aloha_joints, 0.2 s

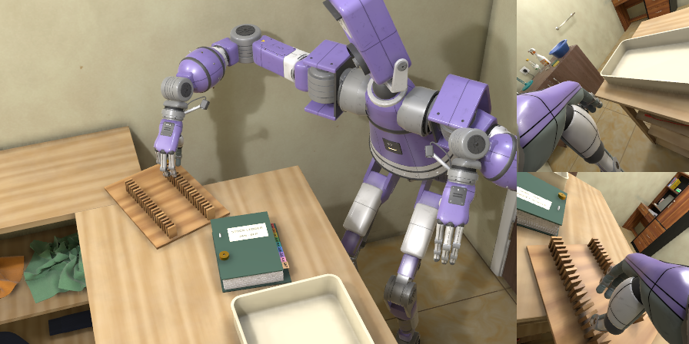R joints 121 107 -90 105 104 -52 -22, 403 -495 77, 1 1 -100, 96 26 1, 34, tips 14 23 124, 24 71 125, 6 71 125, -10 41 65. L joints 91 77 -25 137 74 -103 62, 421 299 205, 0 0 -100, -97 -25 0, 96, tips 15 12 123, 21 -106 124, 4 -106 125, -13 -107 122. Torso joints 318. Base. Camera 1642 659 1378, -64 -45 -62, -55 83 -4
[1.584, 1.347, -0.445, 2.386, 1.284, -1.790, 1.080, 1.00, 0.015, 0.012, 0.123, 0.021, -0.106, 0.124, 0.004, -0.106, 0.125, -0.013, -0.107, 0.122, 2.104, 1.875, -1.569, 1.839, 1.810, -0.903, -0.390, 0.35, 0.014, 0.023, 0.124, 0.024, 0.071, 0.125, 0.006, 0.071, 0.125, -0.010, 0.041, 0.065, 0.318, 0.000, 0.000, 0.000]

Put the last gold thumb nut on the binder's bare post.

[1.586, 1.346, -0.445, 2.386, 1.284, -1.791, 1.080, 1.00, 0.015, 0.012, 0.123, 0.021, -0.106, 0.124, 0.004, -0.106, 0.125, -0.013, -0.107, 0.122, 2.082, 1.960, -1.565, 1.790, 1.820, -0.892, -0.397, 0.35, 0.014, 0.023, 0.124, 0.024, 0.071, 0.125, 0.006, 0.071, 0.125, -0.010, 0.040, 0.065, 0.317, 0.000, 0.000, 0.000]
